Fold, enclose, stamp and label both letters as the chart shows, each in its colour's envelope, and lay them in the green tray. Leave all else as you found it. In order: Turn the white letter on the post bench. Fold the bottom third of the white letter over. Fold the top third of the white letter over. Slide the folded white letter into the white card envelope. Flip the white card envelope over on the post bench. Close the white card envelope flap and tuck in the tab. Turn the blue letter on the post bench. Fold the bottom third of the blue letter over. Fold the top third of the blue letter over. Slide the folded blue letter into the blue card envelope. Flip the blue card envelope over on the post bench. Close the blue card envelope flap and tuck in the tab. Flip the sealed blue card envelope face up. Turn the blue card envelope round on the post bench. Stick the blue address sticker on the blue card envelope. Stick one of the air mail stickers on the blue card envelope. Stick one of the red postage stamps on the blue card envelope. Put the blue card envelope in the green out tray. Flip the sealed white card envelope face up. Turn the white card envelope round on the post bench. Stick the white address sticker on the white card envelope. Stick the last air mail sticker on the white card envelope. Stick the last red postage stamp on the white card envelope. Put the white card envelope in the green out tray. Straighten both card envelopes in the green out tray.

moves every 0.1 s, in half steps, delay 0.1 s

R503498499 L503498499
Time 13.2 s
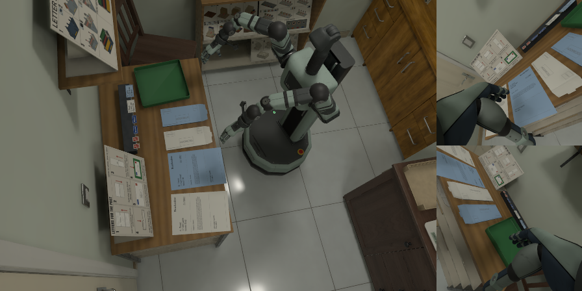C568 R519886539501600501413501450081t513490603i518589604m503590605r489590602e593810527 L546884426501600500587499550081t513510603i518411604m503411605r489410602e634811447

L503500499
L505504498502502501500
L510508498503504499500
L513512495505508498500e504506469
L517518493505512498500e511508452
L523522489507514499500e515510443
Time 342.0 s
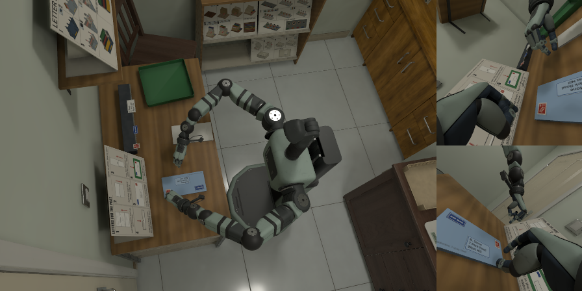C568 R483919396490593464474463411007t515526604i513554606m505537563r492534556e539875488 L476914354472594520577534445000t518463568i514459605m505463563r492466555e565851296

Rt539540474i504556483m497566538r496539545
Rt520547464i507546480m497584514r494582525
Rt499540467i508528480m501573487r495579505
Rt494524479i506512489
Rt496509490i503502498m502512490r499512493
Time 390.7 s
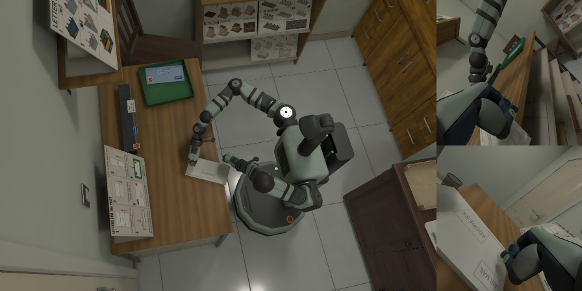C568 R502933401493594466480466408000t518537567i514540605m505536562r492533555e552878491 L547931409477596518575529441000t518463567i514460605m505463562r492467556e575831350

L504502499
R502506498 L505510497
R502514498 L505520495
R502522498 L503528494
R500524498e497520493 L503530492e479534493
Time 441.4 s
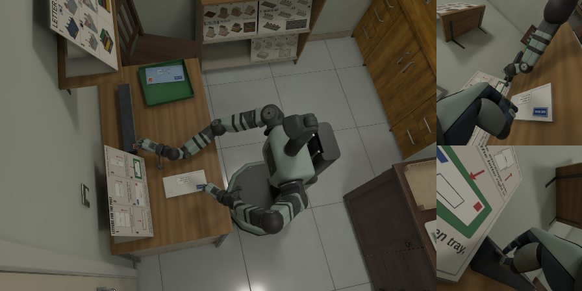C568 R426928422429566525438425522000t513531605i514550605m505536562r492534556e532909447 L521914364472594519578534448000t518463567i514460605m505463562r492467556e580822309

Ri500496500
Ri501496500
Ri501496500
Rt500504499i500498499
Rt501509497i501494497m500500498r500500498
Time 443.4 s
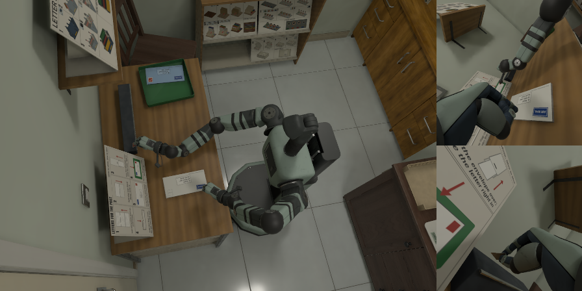C568 R425918420429566523437425520000t513534603i514542604m505538553r492535548e530906448 L521914364472594519578534448000t518463567i514460605m505463562r492467556e580822309

R542496460502458498500e518524569
R550502451502452498500
R552506447500450500500
R552508447500448498500
R553508445500448498500e519508547
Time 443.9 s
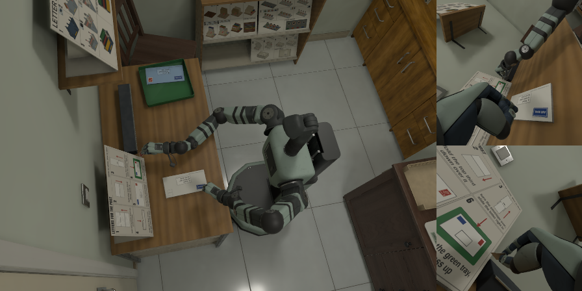C568 R438918405426567490434426489000t512534603i514542604m505538553r491535547e536911468 L521914364472594519578534448000t518463567i514460605m505463562r492467556e580822309

R553508445500448498500e515504537
R551508445502448498500e510496530
R551506445502446498500e503490521 L498498498
R551508445500446498500 L483500491
R549508444501448496500 L466502485
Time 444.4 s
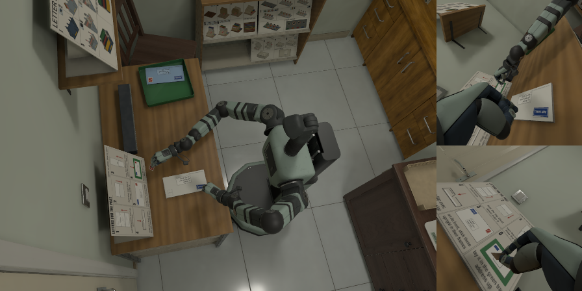C568 R450920391438568461444427461000t512534603i514542604m505538553r491535547e539911475 L520914364472594519578534448000t518463567i514460605m505463562r492467556e580822309

R547508444503448496500 L443502475
R546508446502448498500 L424502469
R549508444500448498500e483488475 L414504465
R549508444500450498500e481490465 L412504463
R546512446500452498500 L410502463
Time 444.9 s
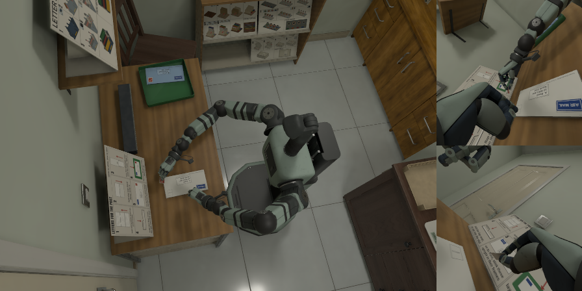C568 R464923375465569437467428439000t512534603i514542604m505538553r491535547e536906474 L501915357472594519578534448000t518463567i514460605m505463562r492467556e574826309

R541516452502456498500t502508498r500501500 L410502463
R527522470502472498500 L414508467
R512524488500488500500 L415518473
R504518499 L431538490
L450554507
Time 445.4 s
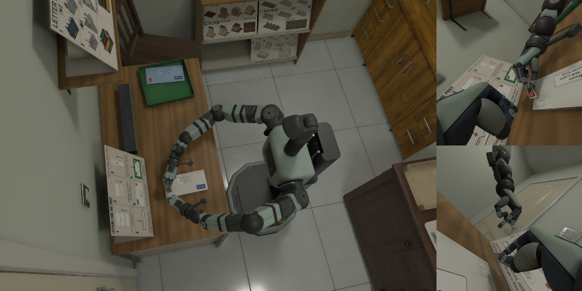C568 R471929366483570431484429432000t513534604i514542604m505538553r491536547e532904465 L475920349472594520578534448000t518463567i514460605m505463562r492467556e561842312

L470550514
L482536512
L493516505
hold
hold
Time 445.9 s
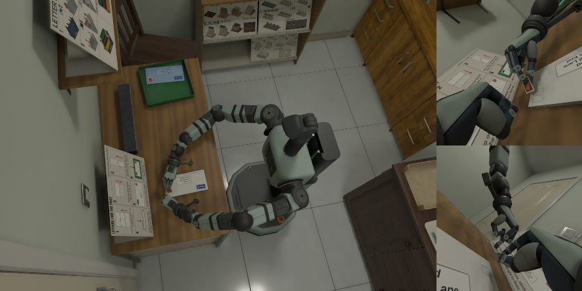C568 R471929366483570431483429432000t513534604i514542604m505538553r491536547e532904465 L470929351472594520578534448000t518463567i514460605m505463562r492467556e556850315

hold
hold
R501510496500488500500t502507498i501494498
R497520492500476500500t502505498i501495498
R497524492500476500500t502504499i501496499
R501524494500482500500t502503499i501496499
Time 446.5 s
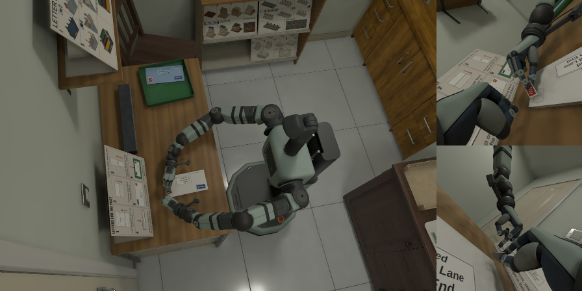C568 R471932365491570429491428431000t513534604i514543605m505538553r491536547e530902460 L470929351472594519578534448000t518463567i514460605m505463562r492467556e556850315

R506522499502490500500t501502499i500497499m500500501r500500501
R508514501t501502499i500496498r500499501
R508508501m500500502r500499502
Ri500497499
R504502501500500500500i501498499
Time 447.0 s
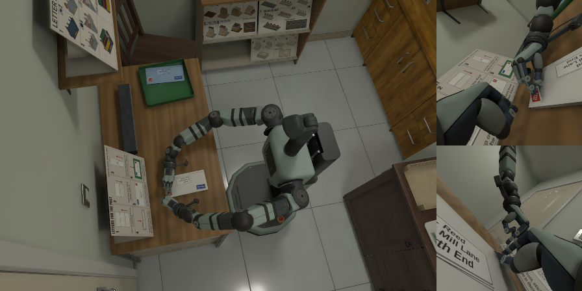C568 R472936364495570429495429430000t513534604i514544605m505538555r491535549e529901454 L470929351472594520578534448000t518463567i514460605m505463562r492467556e556850315

Rm500499501
Rt502501500 L502500502
Ri500496499 L504504513
R504498501r501500501 L509508524
L511512534
R504498501 L511516538
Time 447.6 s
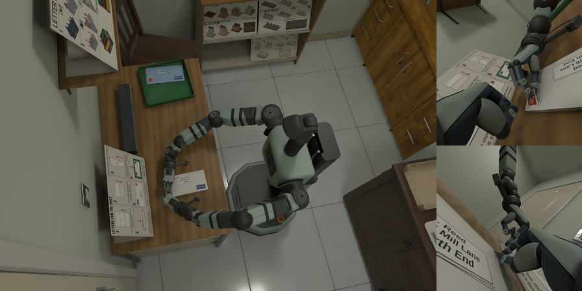C568 R472936364495570429495429430000t513533604i514544605m505537556r491535549e529901455 L471930354472594520578535448000t518463567i514460605m505463562r492467556e555850316

L510522530
R502498500 L508524517
L505524509
L502520502
hold
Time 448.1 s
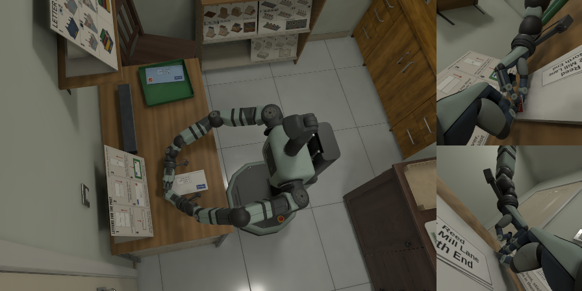C568 R472936364495570429495429430000t513533604i514543605m505537556r492535550e529901455 L472935360471594520578535448000t518463567i515461604m505463562r492467556e553852319

Rt501503499m500500501 L504520501
Ri500498499
Li500498501
Rt501502499
R502498500t500501500i500499500
R502496500t500499500i500501500 Li499497501
R502496502
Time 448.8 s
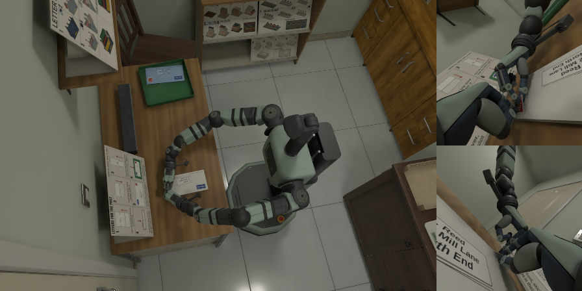C568 R472936364495570429495429430000t513532604i514543605m505537557r492535550e529901454 L472935360470593520578536448000t518463567i515461604m505463562r492467556e553853319

R499494504t501499500i500502500
R499494506t501499500
R499494508t501497500i499504500 Li499496501
R501494510t501495500i499507501m500500501r500499502 L504518501496500497500
R500494512t501495500i499507501m500499503r500499503
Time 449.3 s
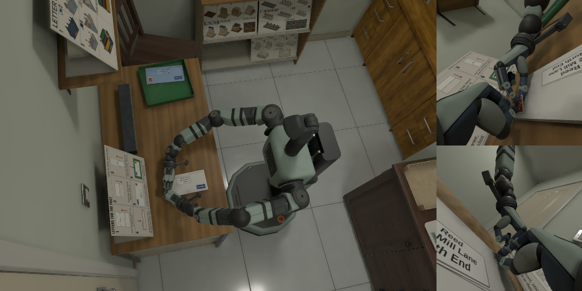C568 R472935365495570429495429430000t513529604i514545605m505537557r492535550e528900455 L472935360470593520578536448000t518463567i515460604m505463562r492467556e553853319

R500498516t500496500i499506501m500500504r500499504
R499498518t500497500m500500504r500499503
R499498518m500500502r500500503
R501496520m500500502
R501484522508504499500t499500500 Li499496501
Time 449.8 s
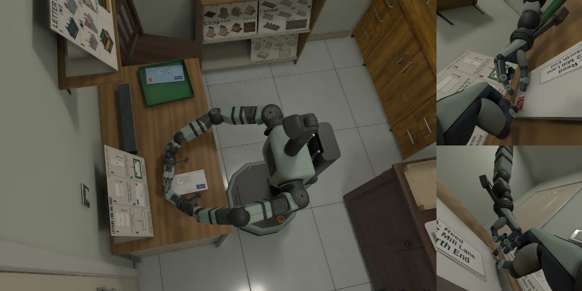C568 R471934369495570429495429430008t513524604i513552606m505536561r492534554e529900459 L472936360471594519578535448000t518463567i514460604m505463562r492467556e553853319

R501472522517508496500t500502500 L504508501
R509462534523512495500t500503500e503476549 L504496501e501502494
R523458548527516496500e510474568 L502484502i499496501
R536460560529516496500e516472573 L496486512
R541462567527514496500 L495496519i500499500
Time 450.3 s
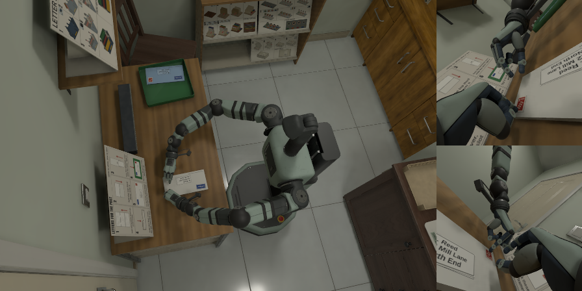C568 R474926380491582444485443419006t513525604i513553606m505536562r492534555e531893476 L472934360471594519578534448000t518463567i514459605m505463562r492467556e553852319

R539468562525512496500 L498510516i500501500
R535472554523510495500 L499512504
R527480538517508496500 L503490496i500499500
R519486525510504497500 L507462491
R510492514 L515438480
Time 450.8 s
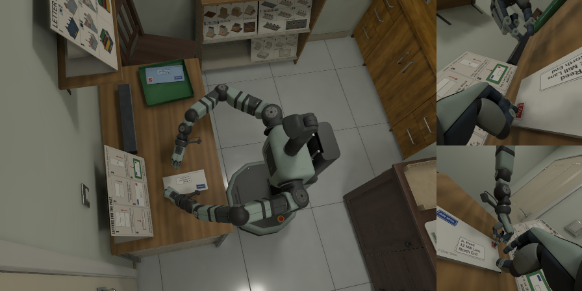C568 R482920394489592462475460412006t513526604i513553606m505536562r492534555e535886487 L471935363472594519578534448000t518463567i515461604m505463562r492467556e553853320

R506496503502500500500 L524430471i500501500
R504498499 L529432468
L527440470i500501500
L520454477i500499500
L512470486
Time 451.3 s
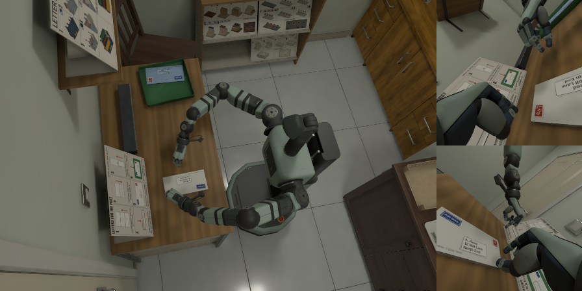C568 R483919396489593464475463411006t513526604i513553606m505536562r492534555e536885488 L477917355471594519578534448000t518463567i515461604m505463562r492467556e562837314

L507484491
hold
Li500499500
L502500500
Li500499500
Li499498501
R502500498
Li500499501
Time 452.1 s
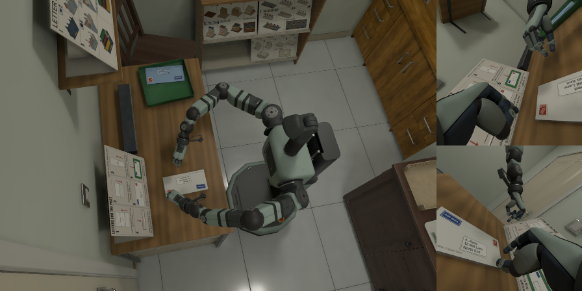C568 R483919396489593464475462411006t513526604i513553606m505536562r492534555e536885488 L478914354471594519578534448000t518463567i515462604m505463562r492467556e564836314

L502498502i500499500
Li500499500
hold
hold
Rt503501500i500504500m500500501
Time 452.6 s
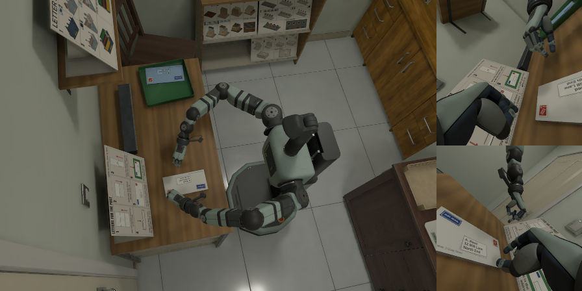C568 R483919396489593464475462411006t513526604i513553606m505536562r492534555e536885488 L478914354471594519578534448000t518463567i515460604m505463562r492467556e563836314

Rt522511498i499518501m499501512r500499505
Rt538526487i501544494m498525539r499505526
Rt539540474i505558481m496569537r496539545
Rt520547464i508546479m499586514r494582525
Rt497541467i507528480m500568490r498579505
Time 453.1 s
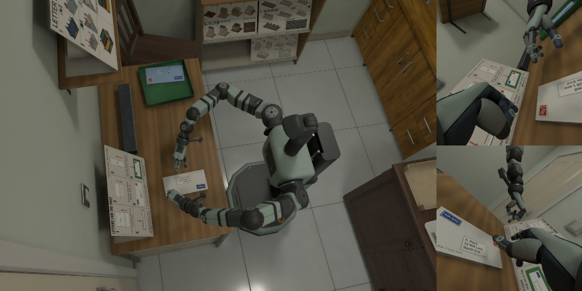C568 R483919396489593464475463411022t554554589i515601597m503575607r492549593e536885488 L478914354471594519578534448000t518463567i515460604m505463562r492467556e563836314

Rt494524479i506512489r494551486
Rt497508492i502502498m501507494r498512492
Rt500495503i496482515m500482510r498496503
Rt494482511i492453525m500442512r501460514
Rt483471511i493436520m501419485r504427495
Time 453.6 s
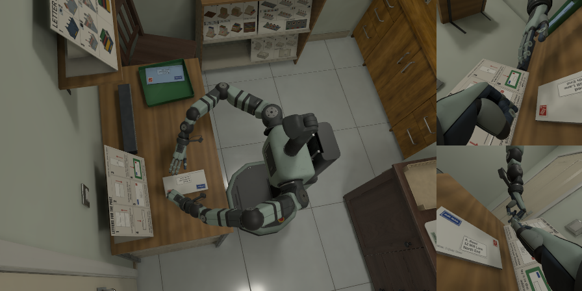C568 R483919396489593464475462411018t551582566i519610592m503614598r486612591e536885488 L478914354471594519578534448000t518463567i515460604m505463562r492467556e563836314

Rt473463502i498439508m502433463r505428468
Rt475469495m502467461r505456457
Rt482478494
Rt491491497i500495499m500499493
Rt495496498i500497499m500499497r500500495
